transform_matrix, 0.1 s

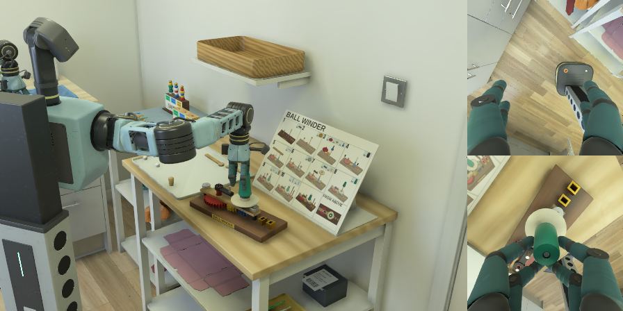R 228 -525 938, 0 0 -100, -98 -21 0, 30, tips 19 -21 130, 19 24 130, -19 6 130, -19 -6 130. L 301 370 1046, 0 0 -100, 0 -100 0, 112, tips 19 66 131, 19 -66 131, -19 -66 131, -19 66 131. Base. Camera -1065 -976 1620, 86 31 -40, 34 -94 0
right matrix: 0.209 -0.978 -0.003 0.228 -0.978 -0.209 -0.003 -0.525 0.003 0.003 -1.000 0.938; gripper: 0.030; thumb: 0.019 -0.021 0.130; index: 0.019 0.024 0.130; middle: -0.019 0.006 0.130; ring: -0.019 -0.006 0.130
left matrix: 1.000 0.000 -0.001 0.301 0.000 -1.000 0.000 0.370 -0.001 0.000 -1.000 1.046; gripper: 0.112; thumb: 0.019 0.066 0.131; index: 0.019 -0.066 0.131; middle: -0.019 -0.066 0.131; ring: -0.019 0.066 0.131
base: 0.000 0.000 0.000

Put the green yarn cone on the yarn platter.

right matrix: 0.647 -0.762 -0.001 0.219 -0.762 -0.647 -0.004 -0.528 0.002 0.004 -1.000 0.937; gripper: 0.015; thumb: 0.019 -0.013 0.128; index: 0.019 0.011 0.127; middle: -0.019 -0.005 0.125; ring: -0.019 0.005 0.125
left matrix: 1.000 0.000 -0.001 0.301 0.000 -1.000 0.000 0.370 -0.001 0.000 -1.000 1.047
